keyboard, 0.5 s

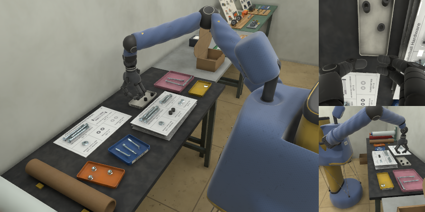R -174 812 1327, 0 100 -2, 87 -1 -49, 23, tips 0 -24 159, 15 23 160, -15 22 160. Base. Camera 881, -1 55 83, 100 2 0

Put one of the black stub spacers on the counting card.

> d50 r2 w49 k1 l3
